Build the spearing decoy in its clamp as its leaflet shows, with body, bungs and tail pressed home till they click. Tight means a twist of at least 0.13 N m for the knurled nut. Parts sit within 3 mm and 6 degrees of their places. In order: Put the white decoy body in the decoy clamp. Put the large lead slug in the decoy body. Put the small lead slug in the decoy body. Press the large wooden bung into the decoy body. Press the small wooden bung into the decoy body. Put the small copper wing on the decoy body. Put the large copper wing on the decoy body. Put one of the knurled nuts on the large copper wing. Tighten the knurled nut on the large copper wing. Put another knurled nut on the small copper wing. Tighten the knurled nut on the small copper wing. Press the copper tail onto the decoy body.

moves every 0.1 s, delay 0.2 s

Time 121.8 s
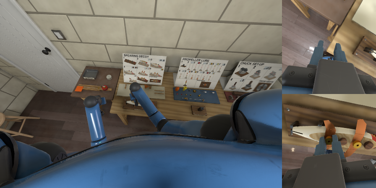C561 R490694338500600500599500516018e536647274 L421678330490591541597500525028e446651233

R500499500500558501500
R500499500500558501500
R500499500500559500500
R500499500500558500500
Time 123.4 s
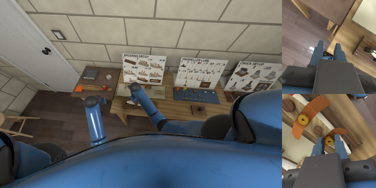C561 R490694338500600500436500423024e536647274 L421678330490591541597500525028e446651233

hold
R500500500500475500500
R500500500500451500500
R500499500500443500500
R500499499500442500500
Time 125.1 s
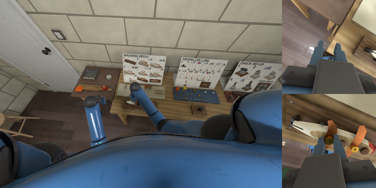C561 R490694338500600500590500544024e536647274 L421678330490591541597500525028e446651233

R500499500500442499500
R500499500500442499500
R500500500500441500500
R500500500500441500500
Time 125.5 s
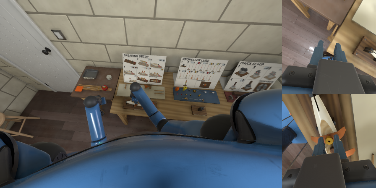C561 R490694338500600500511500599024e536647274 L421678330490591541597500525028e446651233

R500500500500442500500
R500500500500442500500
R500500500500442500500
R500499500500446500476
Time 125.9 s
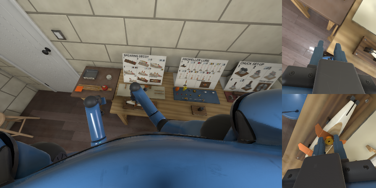C561 R490694338500600500429500571024e536647274 L421678330490591541597500525028e446651233

R500499500500467500500
R500500500500489500500
hold
hold
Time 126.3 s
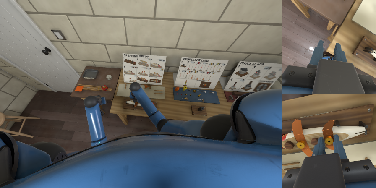C561 R490694338500600500400500506021e536647275 L421678330490591541597500525028e446651233

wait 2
R500500500500525500500
R500500500500549500500
R500500500500557500500
R500500500500558500500
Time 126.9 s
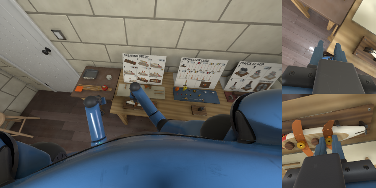C561 R490694338500600500402500519018e536647275 L421678330490591541597500525028e446651233

R500500500500559500500
R500500500500558500500
R500500500500558500500
R500500500500559500500
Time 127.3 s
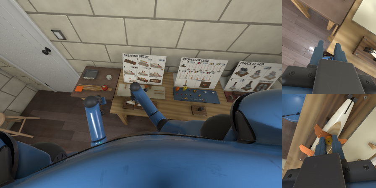C561 R490694338500600500453500588018e536647275 L421678330490591541597500525028e446651233

R500500500500559500500
R500500500500558500500
R500500500500558500500
R500500500500559500500
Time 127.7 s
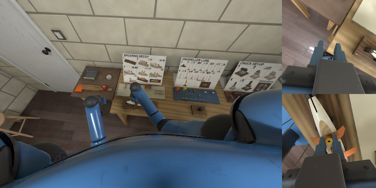C561 R490694338500600500540500592018e536647274 L421678330490591541597500525028e446651233

R500500500500558500500
R500500500500558500500
R500500500500558500500
R500500500500558500500
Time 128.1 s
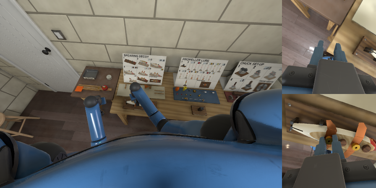C561 R490694338500600500596500527018e536647274 L421678330490591541597500525028e446651233

R500500500500558500500
R500500500500559500500
R500500500500559500500
R500500500500558500500
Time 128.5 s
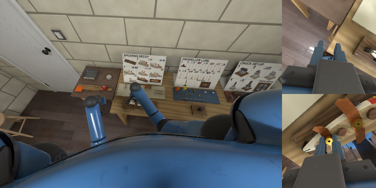C561 R490694338500600500581500442018e536647274 L421678330490591541597500525028e446651233

R500500500500558500500
R500500500500558500500
R500500500500558500500
R500499500500554500510
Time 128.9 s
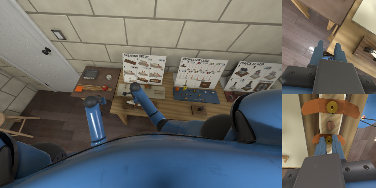C561 R490694338500600500505500400018e536647274 L421678330490591541597500525028e446651233

R500499500500534500506
R500499500500512500500
hold
hold
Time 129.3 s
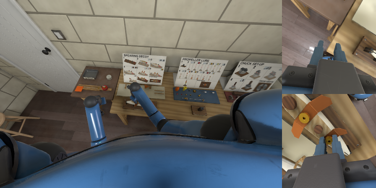C561 R490694338500600500440500420018e536647274 L421678330490591541597500525028e446651233

hold
hold
R500500500500475500500
R500500500500450500500
R500500499500443500500
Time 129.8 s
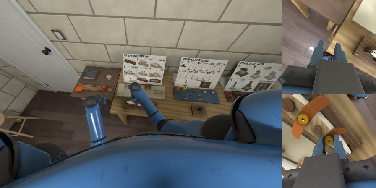C561 R490694338500600500436500423024e536647274 L421678330490591541597500525028e446651233

R500500499500442500500
R500500500500441500500
R501500500500442500500
R501500500500442500500
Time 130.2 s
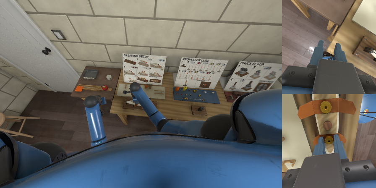C561 R489694338500600500512500401024e536647274 L421678330490591541597500525028e446651233

R500500500500442500500
R500500500500442500500
R500499500500441500500
R500499500500441500500
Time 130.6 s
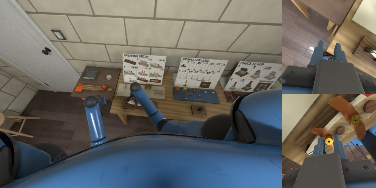C561 R490694338500600500585500447024e536647274 L421678330490591541597500525028e446651233

R500500500500442500500
R500500500500442499500
R500500500501442499500
R500500499500442500500
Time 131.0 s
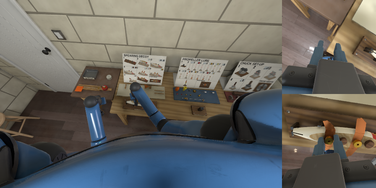C561 R490694338499600500594501533024e536647274 L421678330490591541597500525028e446651233

R500500499500441500500
R500499500500441500500
R500499500500442500500
R500500500500442500500
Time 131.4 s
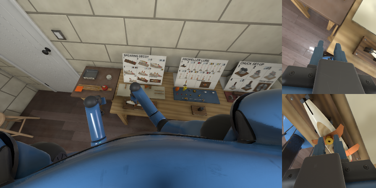C561 R490694338500600500533500594024e536647274 L421678330490591541597500525028e446651233

R500500500500442500500
R500500500500442500500
R500500500501442500500
R500500500501442500500
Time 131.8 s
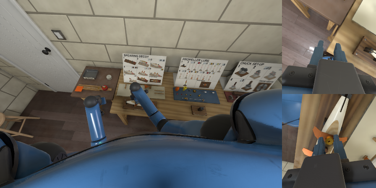C561 R490694338500600500447500585024e536647274 L421678330490591541597500525028e446651233

R500499500500446500476
R500499500500466500500
R500500500500488500500
hold
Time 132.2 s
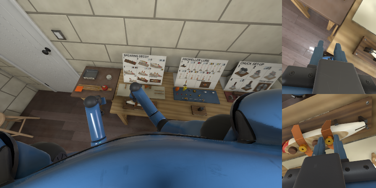C561 R490694338500600500401500514024e536647274 L421678330490591541597500525028e446651233

hold
hold
hold
hold
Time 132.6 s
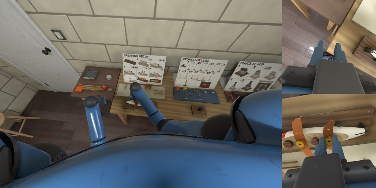C561 R490694338500600500400500504018e536647274 L421678330490591541597500525028e446651233

R500500500500525500500
R500500500500550500500
R500500500500557500500
R500500500500558500500
R500499500500558500500
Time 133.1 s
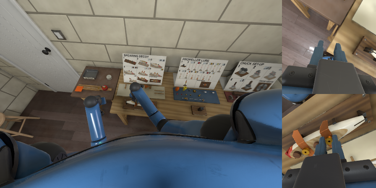C561 R490694338500600500413500550018e536647274 L421678330490591541597500525028e446651233

R500499500500558500500
R500499500500559500500
R500499500500559500500
R500499500500558500500
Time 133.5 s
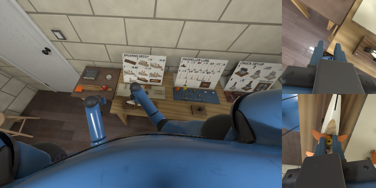C561 R490694338500600500485500599018e536647274 L421678330490591541597500525028e446651233

R500499500500558500500
R500499500500558500500
R500499500500558500500
R500499500500558500500
